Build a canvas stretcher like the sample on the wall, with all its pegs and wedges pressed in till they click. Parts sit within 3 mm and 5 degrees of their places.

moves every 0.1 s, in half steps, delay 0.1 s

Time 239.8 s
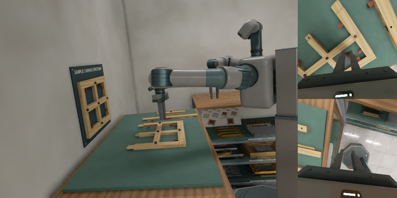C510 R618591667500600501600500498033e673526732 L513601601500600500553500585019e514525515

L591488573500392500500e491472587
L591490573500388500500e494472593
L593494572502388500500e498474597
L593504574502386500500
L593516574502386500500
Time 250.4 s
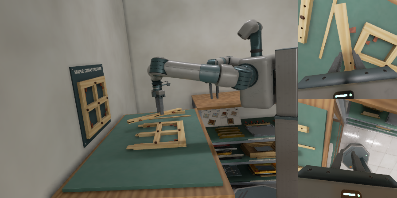C510 R618591668500600500600500498033e673526732 L504600627501600500550500413039e514513543

L368500387498426502500e496514432
L366502387498426502500e497518442
L366504389498424502500e500518450
L366512389500424502500
L370522391498426502500
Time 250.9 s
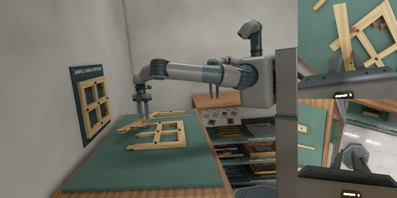C510 R618591667500600500600500498033e673526732 L478600607501600500585499447039e513516531

L390530405498438502500
L413532425498452502500
L450528456498470502500
L478524480
L496516494
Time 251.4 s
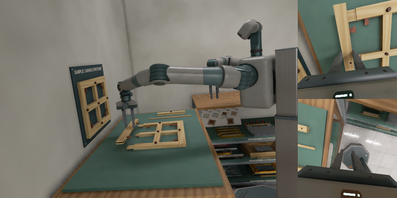C510 R618591667500600501600500498033e673526732 L456607588501600500599499488039e512522526

L502508500
hold
hold
hold
hold
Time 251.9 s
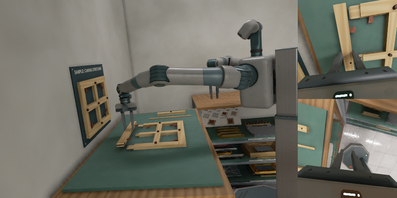C510 R618591667500600500600500498033e673526732 L455609588500600500599499489039e512523526

hold
hold
L504496502
hold
hold
L504496502
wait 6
L504514500
L506530499500500502500
L508536497
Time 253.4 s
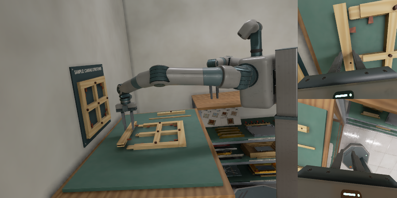C510 R618591667500600500600500498033e673526732 L456611588500600500599500489039e512524527

L508526497
L512512497
L518504498
L526498498
L530498497
